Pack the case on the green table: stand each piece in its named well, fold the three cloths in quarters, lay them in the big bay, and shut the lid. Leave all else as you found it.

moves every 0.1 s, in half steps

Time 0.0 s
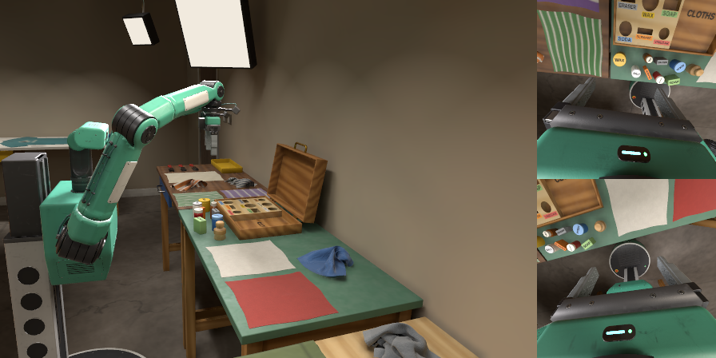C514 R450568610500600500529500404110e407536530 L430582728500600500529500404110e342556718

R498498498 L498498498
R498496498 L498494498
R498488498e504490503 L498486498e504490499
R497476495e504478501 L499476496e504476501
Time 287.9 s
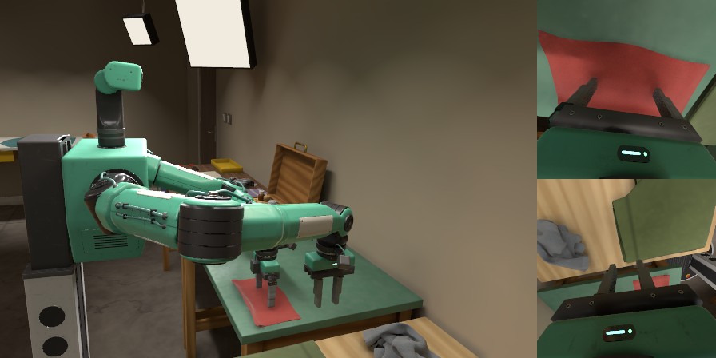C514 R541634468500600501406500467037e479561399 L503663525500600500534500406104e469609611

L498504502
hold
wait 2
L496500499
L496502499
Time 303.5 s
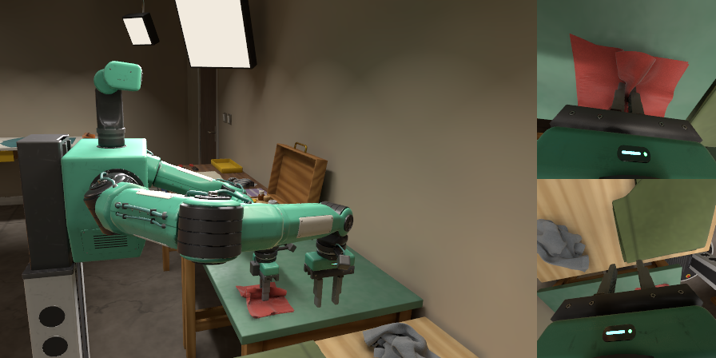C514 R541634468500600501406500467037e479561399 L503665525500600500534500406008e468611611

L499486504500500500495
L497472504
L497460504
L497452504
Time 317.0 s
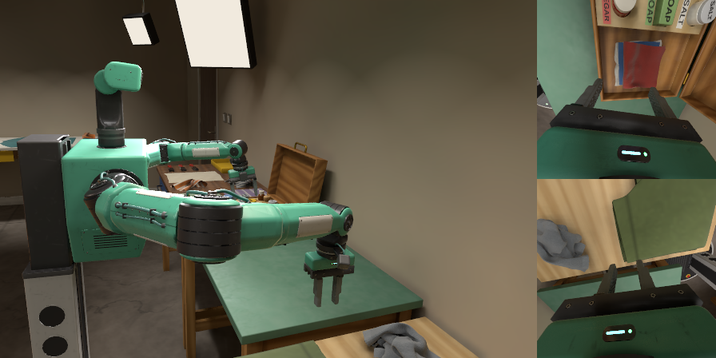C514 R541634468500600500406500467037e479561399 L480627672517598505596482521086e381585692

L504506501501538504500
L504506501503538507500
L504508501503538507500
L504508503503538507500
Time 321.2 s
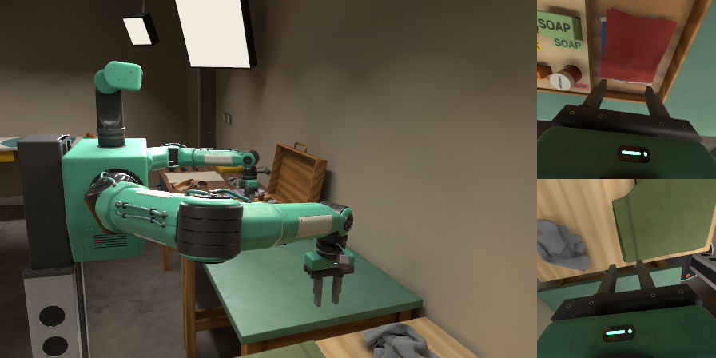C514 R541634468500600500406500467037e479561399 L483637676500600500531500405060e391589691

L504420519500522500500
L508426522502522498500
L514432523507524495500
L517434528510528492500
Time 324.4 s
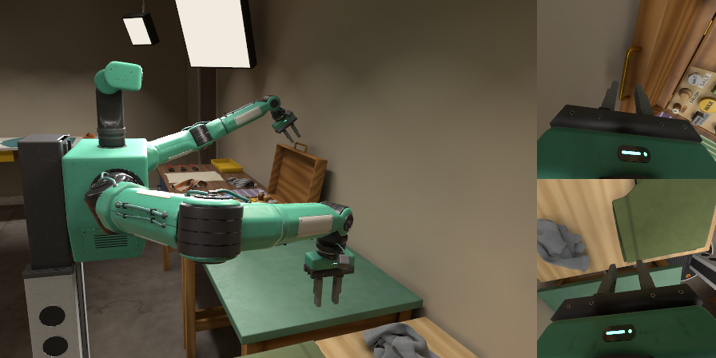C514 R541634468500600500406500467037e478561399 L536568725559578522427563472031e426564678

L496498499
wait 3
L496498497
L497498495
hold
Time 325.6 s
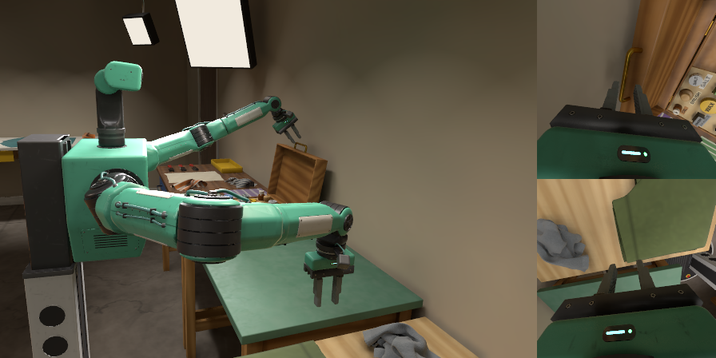C514 R541634468500600500406500467037e478561399 L538569726559578522427563472028e427564677

L519518508
L521520506
L517522506
L513520505
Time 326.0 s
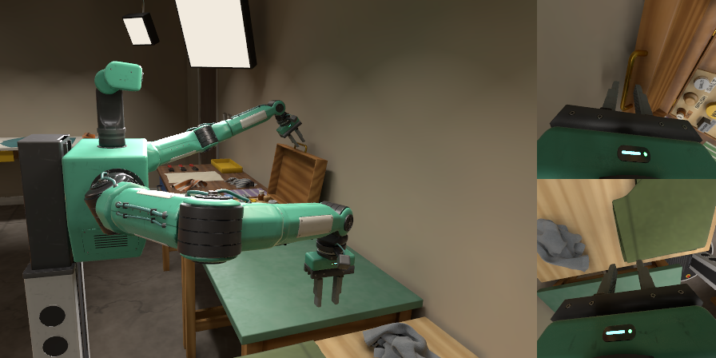C514 R541634468500600500406500467037e478561399 L543574727559578522427563472028e433564674

L509518504
L506512501
L504506501
hold
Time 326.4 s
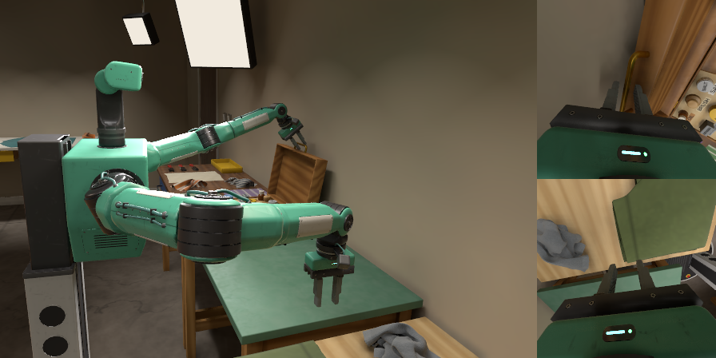C514 R541634468500600500406500467037e478561399 L545577728559578522427563472028e435564672

hold
hold
L496498499500500500488
hold
L496498497
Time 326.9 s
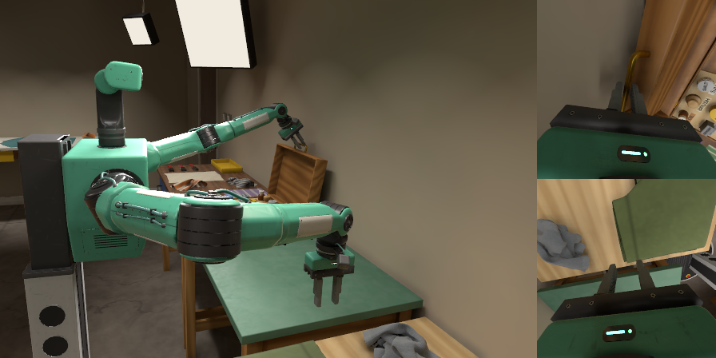C514 R541634468500600500406500467037e478561399 L545577728559578522427563472016e436564671

hold
L496498497500498500493
hold
L496498497
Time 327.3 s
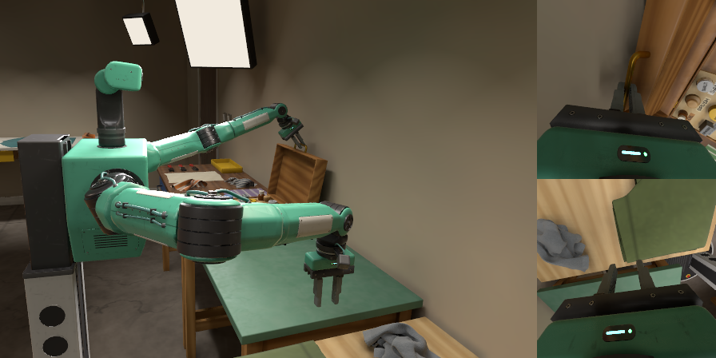C514 R541634468500600500406500467037e478561399 L545577728559578523427563472010e436564671

hold
L496498497500500500497
L496498497500500500507
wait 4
L493498496
L491496496
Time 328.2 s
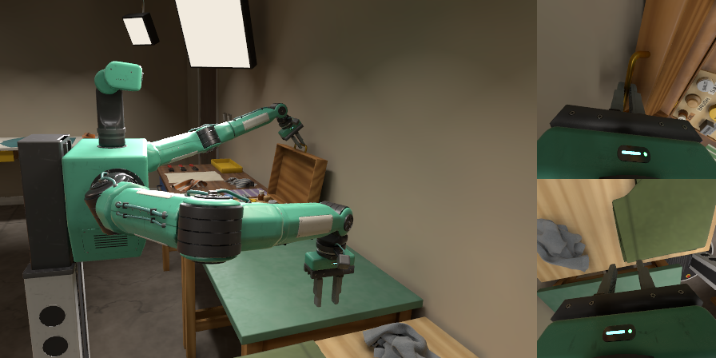C514 R541634468500600500406500467037e478561399 L545577728559578523427563472010e435564672

L485496495
L479494492500500498500
L472492488
L466492487e467508524
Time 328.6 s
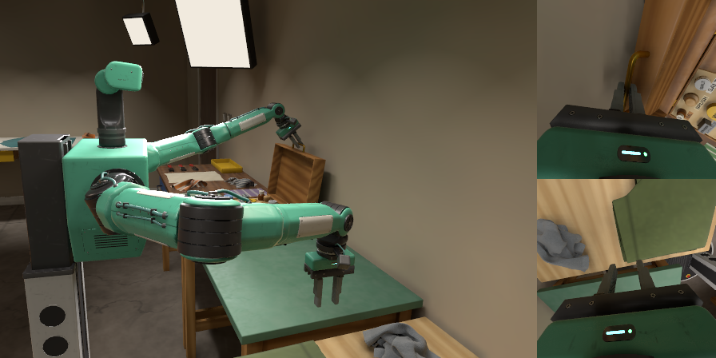C514 R541634468500600500406500467037e478561399 L541576727559577523428564473010e430567676

L464492487498500498500e462508525
L460492484e460512525
L458492483e457510522
L455494483500500498500
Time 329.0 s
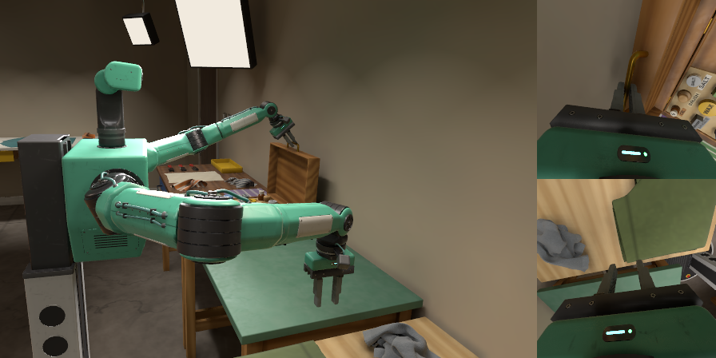C514 R541634468500600500406500467037e478561399 L535575724560576523429565473010e419569682

L453494482
L449496481500500498500
L449498479
L449500479500500498500
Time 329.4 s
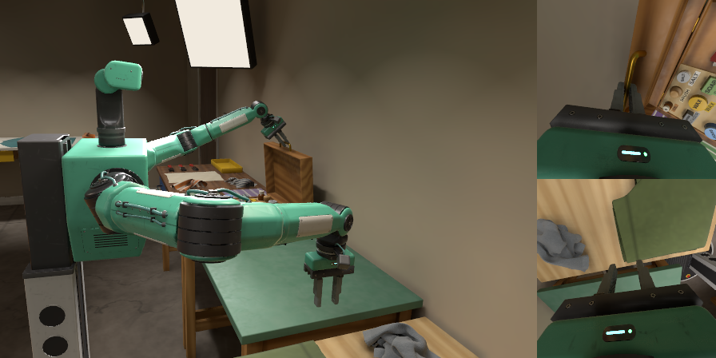C514 R541634468500600500406500467037e479561399 L523574720562575524430566474010e407572687

L453502482
L455502483498500498500
L460502486
L466502487500500498500
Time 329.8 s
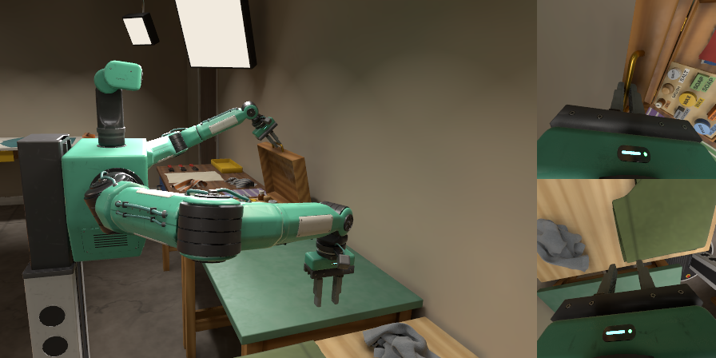C514 R541634468500600500406500467037e479561399 L514575716563574524431567474010e396574690

L475502491
L483500494
hold
L496498499
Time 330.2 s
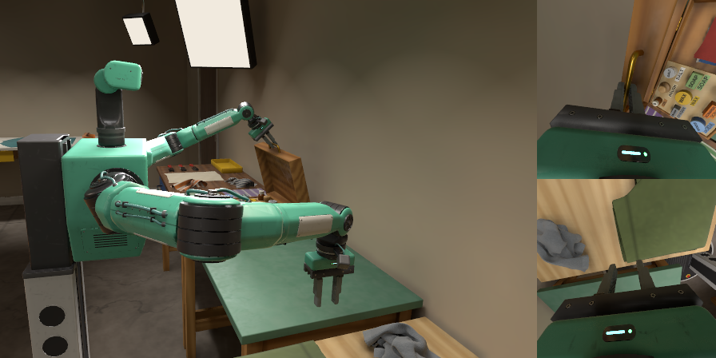C514 R541634468500600500406500467037e479561399 L511575715563574524431568474010e392575691

hold
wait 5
L492500498
L484500497
L475504493
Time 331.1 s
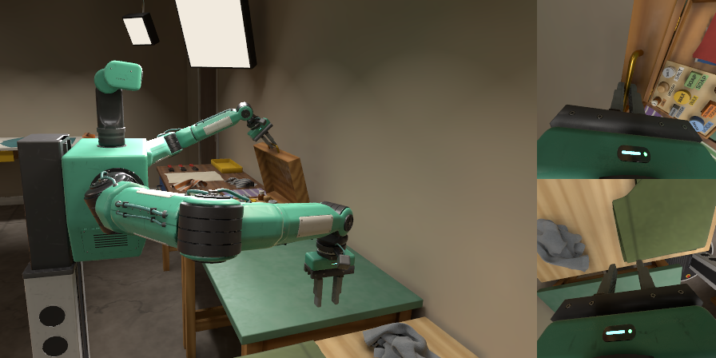C514 R541634468500600500406500467037e479561399 L509576714563574524431568474010e391575691

L469506490500500498500
L464508488
L460510486500500498500
L456512485500498498500
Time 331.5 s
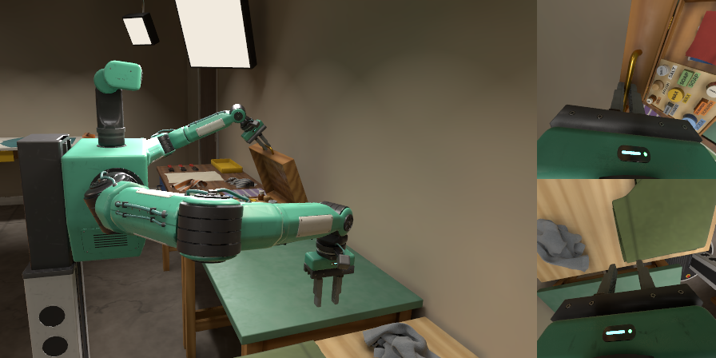C514 R541634468500600500406500467037e479561399 L501578711564572525432569474010e382576692

L450516484500500498500
L450518484500500498500
L448520483500500498500
L450522484500500498500
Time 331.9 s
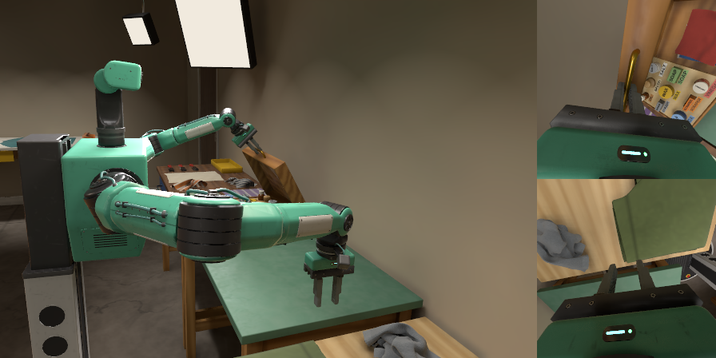C514 R541634468500600500406500467037e479561399 L491582708566571525433570475010e370577692

L452524484501500496500
L452526484
L452528484502500498500
L454528485
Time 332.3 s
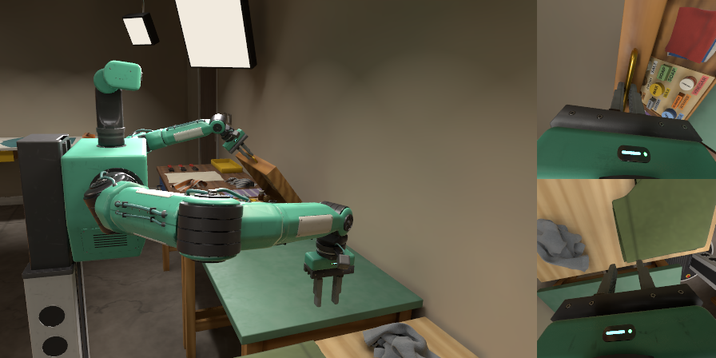C514 R541634468500600500406500467037e479561399 L482589704567570526435572475010e357576691

L456530485500500498500
L458532485501500496500
L456534485
L460534486502500498500e455496489
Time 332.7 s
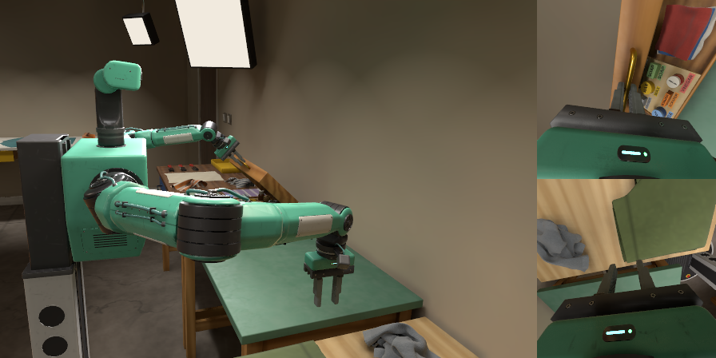C514 R540634468500600500406500467037e479561399 L473596701568568526436573475010e345574688

L460536486502500498500e458496485
L462538486503500496500e460492484
L464538488e464490485
L466540489502500498500e468490485
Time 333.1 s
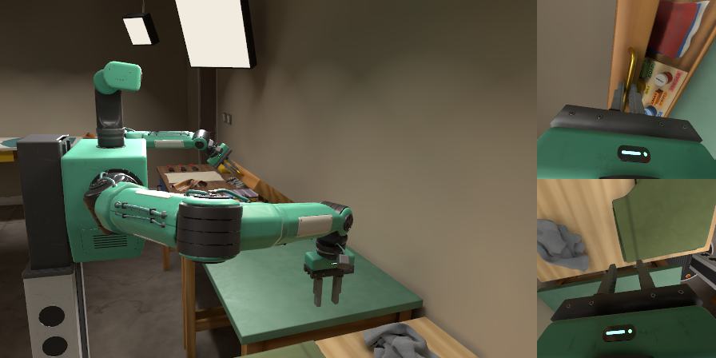C514 R541634468500600500406500467037e479561399 L466605698570567526438574476010e336572684

L466542489502500498500e468492485
L467542489503500496500
L469542490
L471542490
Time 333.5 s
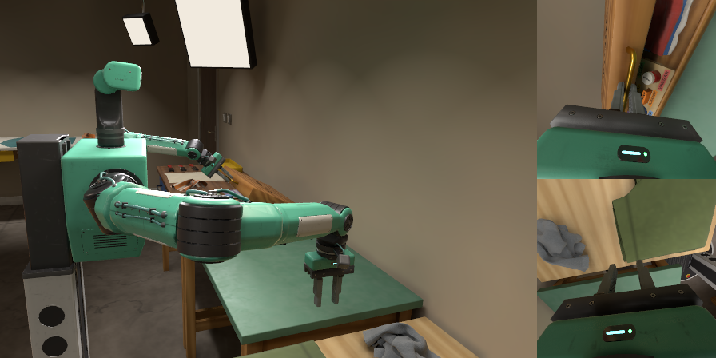C514 R541634468500600500406500467037e479561400 L460613696571565527439576476010e329570680

L475542493502500498500
L477540493
L479538494502500498500
L481536494
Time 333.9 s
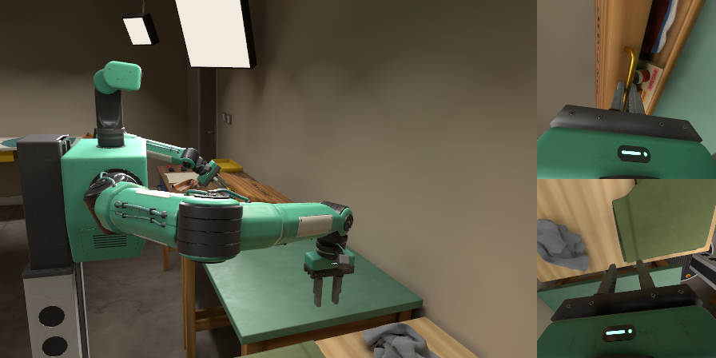C514 R541634468500600500406500467037e479561400 L456622694572564528440577476010e326568678

L483536494502502498500
L485532495
L486530497502500498500e494510499
L488526498
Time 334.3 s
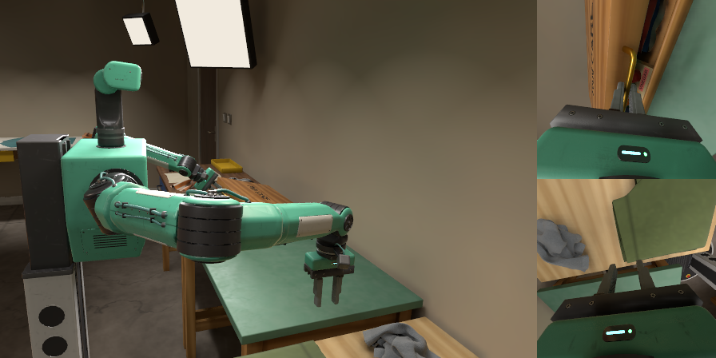C514 R541634468500600500406500467037e479561400 L453630693572563528441578477010e324569678

L490524498502500498500
L490522498
L492518498
L492516498
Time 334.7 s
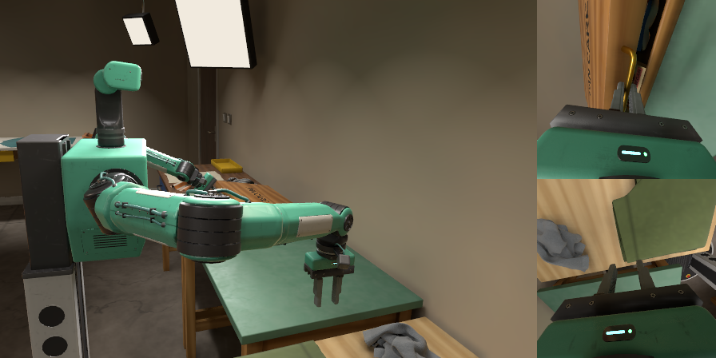C514 R541634468500600500406500467037e479561400 L452636692573562528442578477010e324570678

L494512499502500498500
L494508499
L496504499
hold
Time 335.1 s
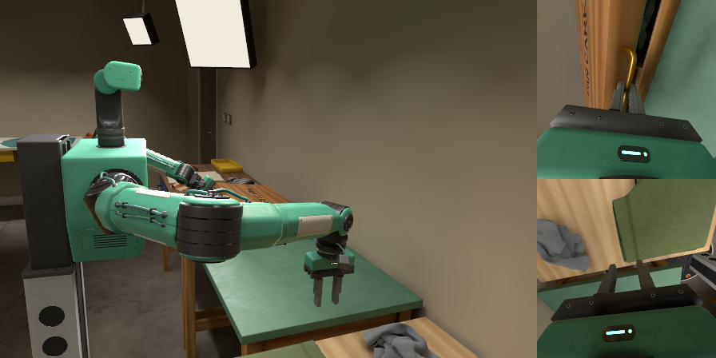C514 R541634468500600500406500467037e479561400 L451639692573562528443579477010e324571678

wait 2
L496500499
L496504499
L496508499
L496508499
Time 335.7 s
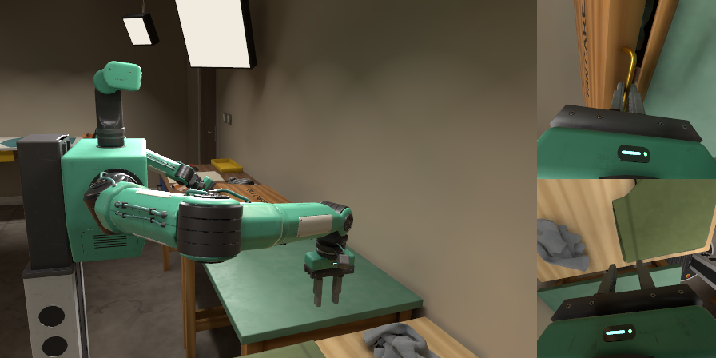C514 R541634468500600500406500467037e479561400 L451640692573562528443579477010e325571678

L496508499
L496506499
L496506499
L496508499
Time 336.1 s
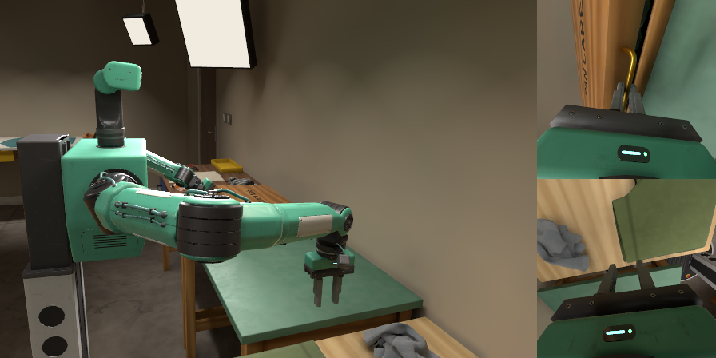C514 R541634468500600500406500467037e479561400 L451642692573562528443579477010e325572678

L496508499502500498500
L496508499
L496508499
L496506499
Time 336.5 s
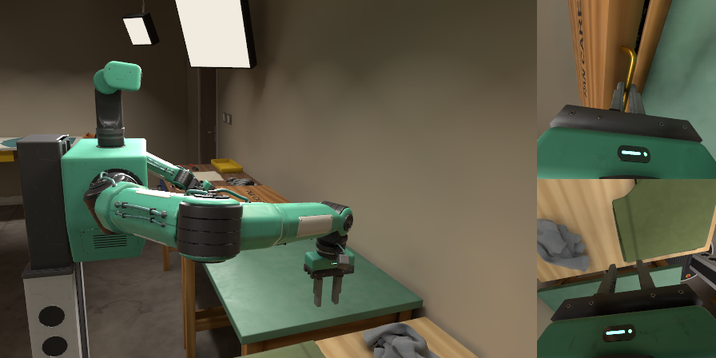C514 R541634468500600500406500467037e479561400 L451645692574561529443579478010e325573679

L496506499
L496506499
L496508499
L496508499
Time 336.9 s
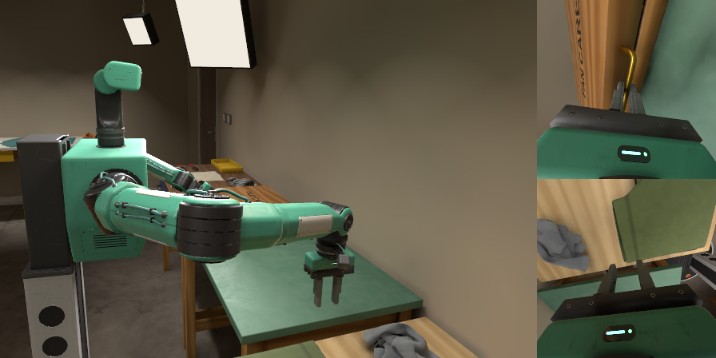C514 R541634468500600500406500467037e479561400 L450647692574561529443579478010e326573679

L496506499
L496504499
L496504499
L496506499
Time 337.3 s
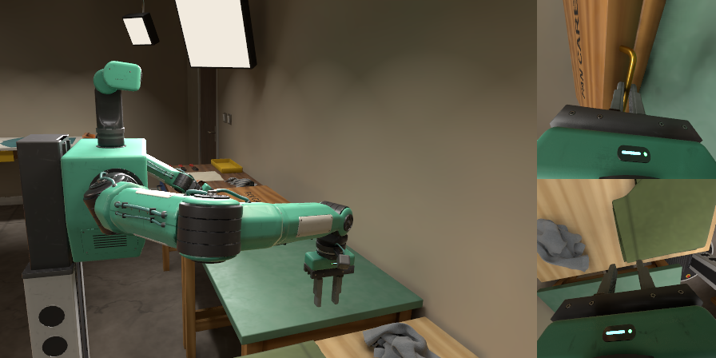C514 R541634468500600500406500467037e479561400 L450648692574561529444580478010e326574679

L496510499500502500500
L496512499500502500500
L496500499
hold
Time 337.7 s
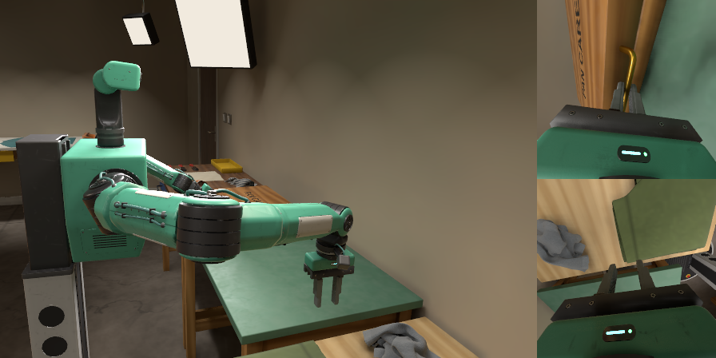C514 R540634468500600501406500467037e479561400 L450648692575559529445581479010e326574679

hold
hold
hold
hold
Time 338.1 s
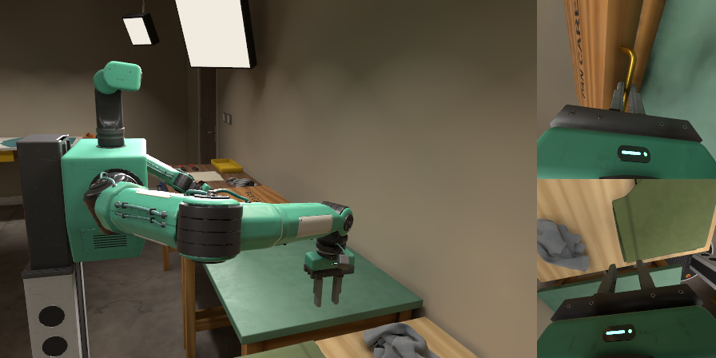C514 R541634468500600500406500467037e479561400 L450648692575560528444580478010e326574679

L496498499502500500513
hold
hold
L498498498500500500500
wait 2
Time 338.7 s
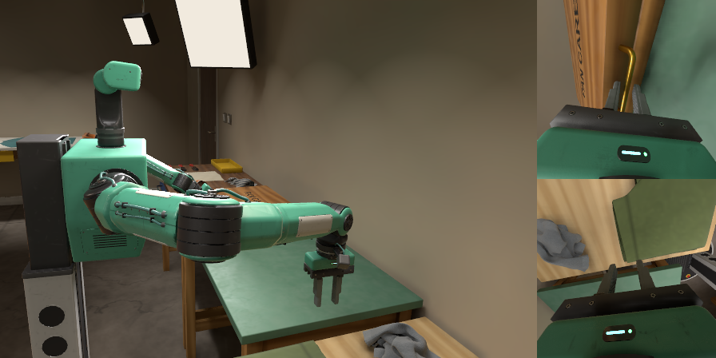C514 R541634468500600500406500467037e479561400 L450648692575560529444580478023e325574679

L496496497
L493494496
L485490495
L481484492
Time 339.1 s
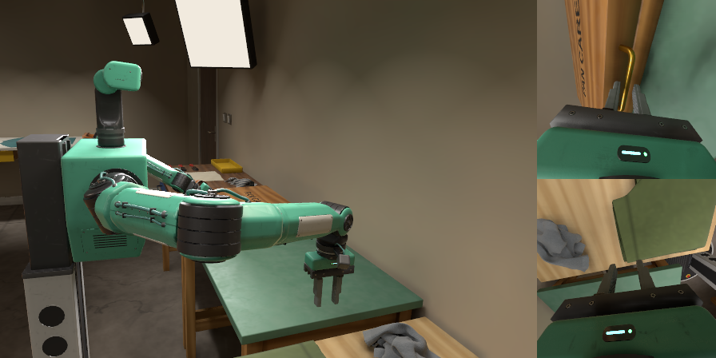C514 R541634468500600500406500467037e479561400 L448646691575560529444580478023e324573678

L477480491500500500517
L475478491
L471474490500500502540
L470466488499500504540
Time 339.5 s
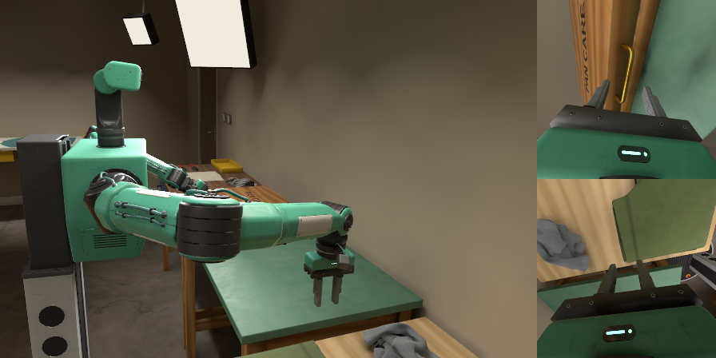C514 R541634468500600500406500467037e479561400 L443641689574561529443579478072e319569674

L470458488496500507539
L471454490496500509500
L475452491496500511500e489442482
L477452491495500513500e491442482
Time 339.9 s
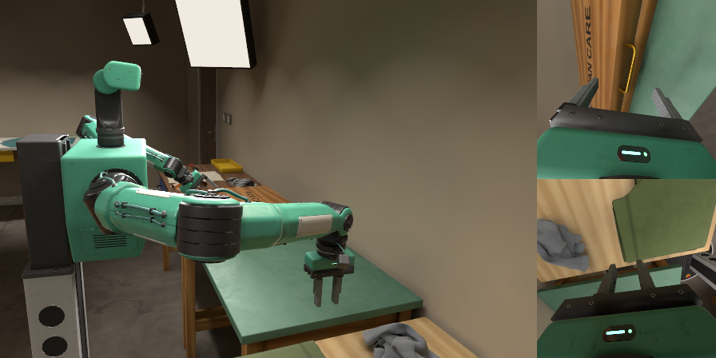C514 R541634468500600500406500467037e479561400 L438633687570566527438575476100e315558669

L477452491495500513500
L477452491496500511500
L480458490496500509500
L483464492496500507500
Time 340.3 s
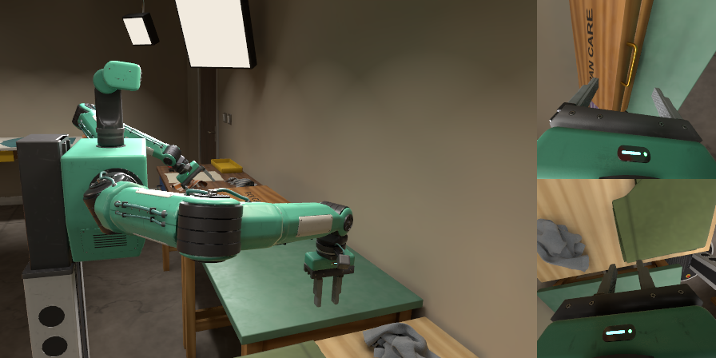C514 R541634468500600500406500467037e479561400 L433623685563574525431567474100e314545665

L487472495496500507500
L490482498
L494490499
hold
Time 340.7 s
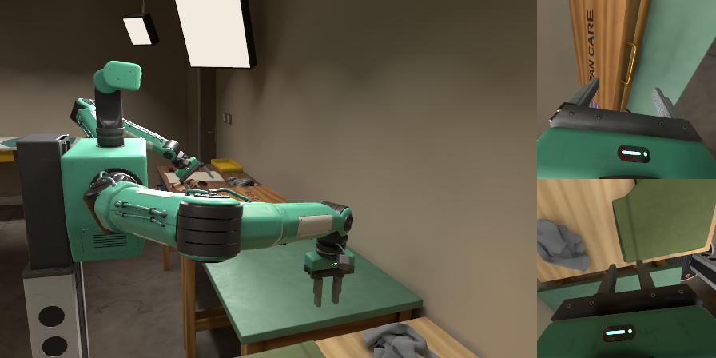C514 R541634468500600500406500467037e479561400 L431620685561576524429565473100e314540662

hold
hold
hold
hold
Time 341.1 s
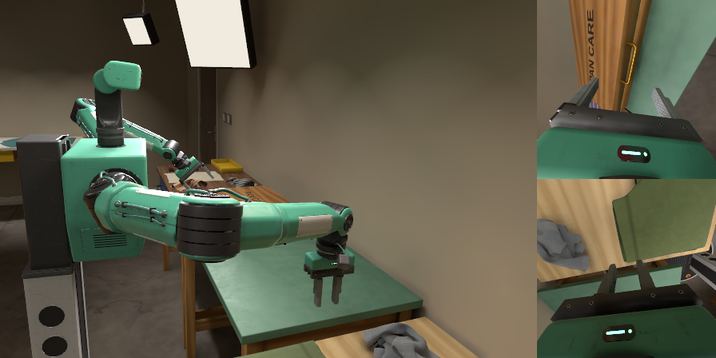C514 R541634468500600500406500467037e479561400 L431620685561576523429565473100e314540662

hold
hold
hold
hold
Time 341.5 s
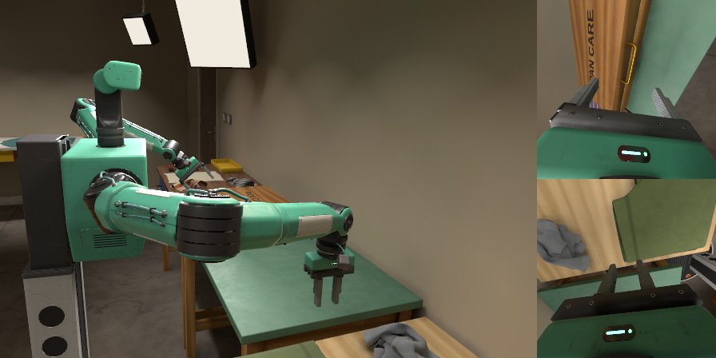C514 R541634468500600500406500467037e479561400 L431620685561576523429565473100e314540662

done
